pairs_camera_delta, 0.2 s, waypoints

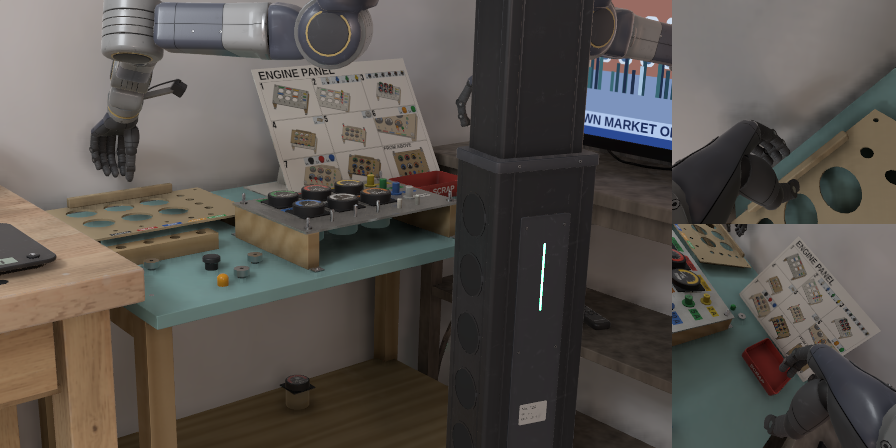R 303 -210 1938, -1 96 28, -87 -14 48, 62, tips 15 8 124, 24 85 125, 6 85 125, -10 40 66, -21 39 60. L -415 -102 1857, 0 96 27, 52 24 -82, 34, tips 15 -22 124, 21 -72 125, 4 -71 125, -12 -72 121, -28 -74 109. Base. Camera 500, 1 -96 -27

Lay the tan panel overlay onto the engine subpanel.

R: position x=+0 y=+0 z=+0 thumb thumb_x=+0 thumb_y=+0 thumb_z=+0 index index_x=+0 index_y=+1 index_z=+0 middle middle_x=+0 middle_y=+0 middle_z=+0 ring ring_x=+0 ring_y=+1 ring_z=-1 little little_x=+0 little_y=+0 little_z=+0 | L: position x=-8 y=+10 z=+4 rotation rx=+0.1 ry=-1.1 rz=+0.1 grip=+1 thumb thumb_x=+0 thumb_y=+0 thumb_z=+0 middle middle_x=+0 middle_y=+0 middle_z=+0 ring ring_x=+0 ring_y=+0 ring_z=+0 little little_x=+0 little_y=+0 little_z=+0 | base forward=+0 left=+0 turn_left=+0.0
